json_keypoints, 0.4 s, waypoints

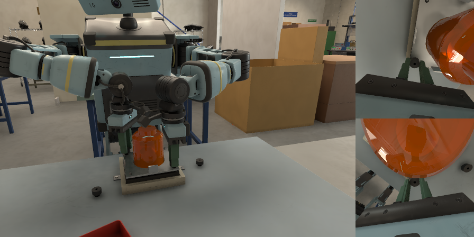R 393 -65 72, 0 0 -100, 87 -49 0, 25. L 521 62 72, 0 0 -100, -100 5 0, 24. Base. Camera 1122 -93 404, -91 26 -31, 27 96 -1
{"right": {"points": [392.6, -65.1, 192.4, 373.5, -53.6, 72.3, 412.5, -75.6, 72.4]}, "left": {"points": [521.2, 62.3, 191.6, 499.1, 63.3, 71.6, 543.3, 61.0, 71.7]}, "base": [0.0, 0.0, 0.000]}

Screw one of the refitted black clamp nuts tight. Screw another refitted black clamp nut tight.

{"right": {"points": [393.7, -65.0, 192.3, 392.0, -54.9, 72.3, 394.5, -74.7, 72.3]}, "left": {"points": [521.5, 63.6, 191.6, 515.8, 71.8, 71.6, 527.2, 54.9, 71.6]}}
